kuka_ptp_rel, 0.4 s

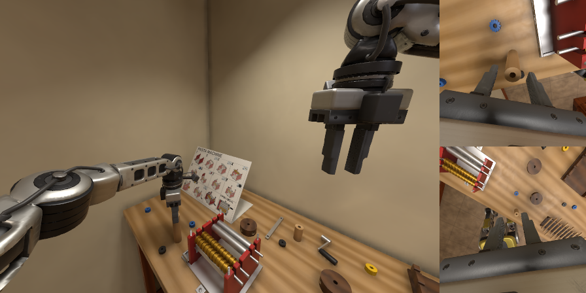R joints 143 46 -105 97 -50 109 -127, 360 -216 1266, 0 0 -100, 0 -100 0, 31. L joints 96 10 -114 39 -68 80 -51, 612 153 966, 0 0 -100, -97 -24 0, 53. Torso joints 442. Base. Head -2 15. Camera 133 -3 1364, 96 -3 -26, -3 -100 0

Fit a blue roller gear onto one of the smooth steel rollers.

L: PTP_REL {A1 -1.30, A2 -0.13, A3 -0.17, A4 -0.26, A5 -0.37, A6 -1.18, A7 -0.05}
